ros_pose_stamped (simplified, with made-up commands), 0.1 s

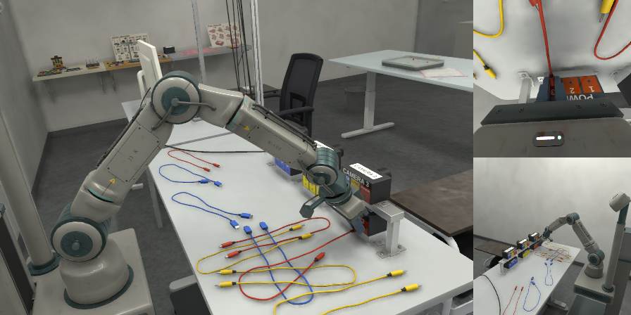R 697 -166 48, 48 0 -88, 0 100 0, 10. Base. Camera 167 -804 609, 30 87 -40, 93 -37 -9
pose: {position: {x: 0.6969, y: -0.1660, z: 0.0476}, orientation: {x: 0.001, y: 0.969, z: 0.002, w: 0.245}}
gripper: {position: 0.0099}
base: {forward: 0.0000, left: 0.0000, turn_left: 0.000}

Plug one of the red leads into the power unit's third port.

pose: {position: {x: 0.7052, y: -0.1659, z: 0.0475}, orientation: {x: 0.001, y: 0.968, z: 0.001, w: 0.252}}
gripper: {position: 0.0000}
base: {forward: -0.0001, left: 0.0000, turn_left: 0.000}
